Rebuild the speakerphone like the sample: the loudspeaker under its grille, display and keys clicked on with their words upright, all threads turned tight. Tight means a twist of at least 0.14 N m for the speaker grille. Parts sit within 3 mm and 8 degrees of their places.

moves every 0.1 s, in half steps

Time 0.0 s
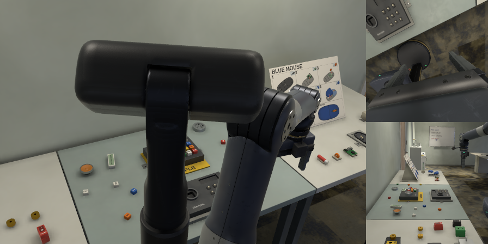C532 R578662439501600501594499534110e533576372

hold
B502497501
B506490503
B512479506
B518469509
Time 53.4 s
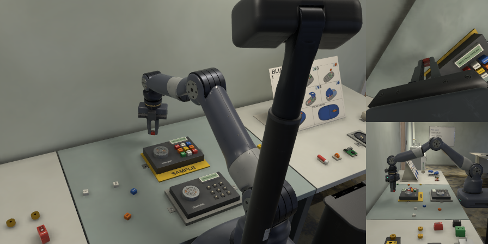C532 R479703541500600501600500495017e521612474

R568480406498480499500
R570492405498482499500
R574498403498482499500
R575498401497480500500
R575500401499480502500
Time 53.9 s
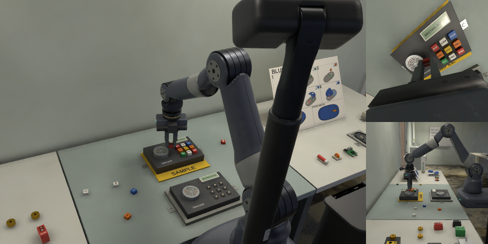C532 R498700515500600500599500514017e533591457

R574500403500480500500
R571500403498480499500
R571498403498482499500
R571498403498482499500
R571500406498480499500
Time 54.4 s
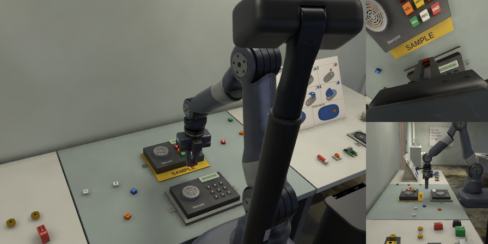C532 R517700489500600500595500532017e546579439

R569502409498482499500
R559506422500484500500
R539514447500488500500
R522520472498492499500
R507514491
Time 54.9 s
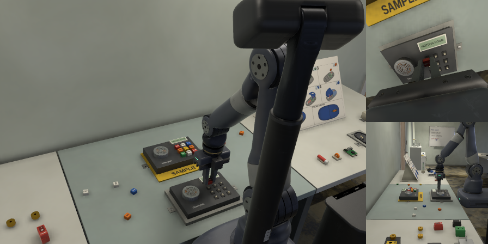C532 R530703471500600500590500544017e553575429

hold
R500500500
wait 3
R502500501
hold
hold
R500500500
hold
hold
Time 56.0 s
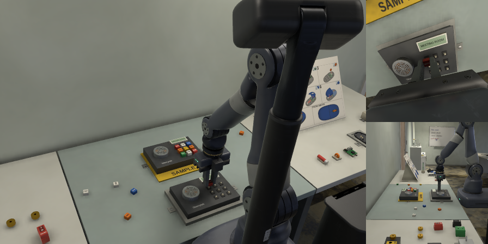C532 R530704471500600500590500544017e552575430

R500506500
R500514500
R500516500
R500516500
R500516500
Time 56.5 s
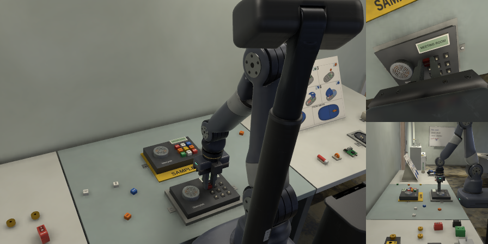C532 R529707471500600500590500544017e550576433

R503516500
R502518501
R502524501
R500524500500498500500
hold
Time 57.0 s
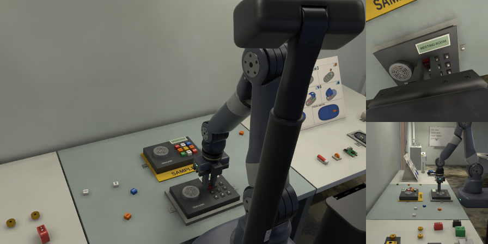C532 R529708471500600500589500545018e549577434

hold
R503508500
R503498500
R503496500
R501494498500500500500
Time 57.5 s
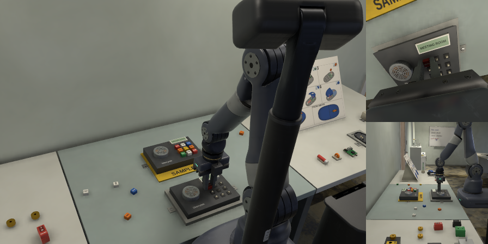C532 R530708471500600500589500545018e550577434

hold
R500496500
hold
R502498501
R502500501500500500510
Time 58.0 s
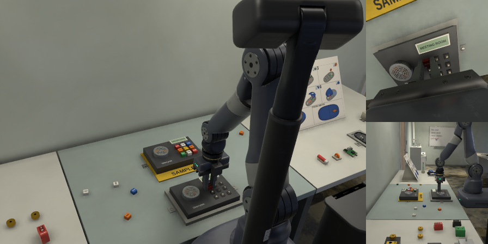C532 R530708471500600500589500545018e550577434

R500498500500500500506
R501498498
hold
hold
R500486500
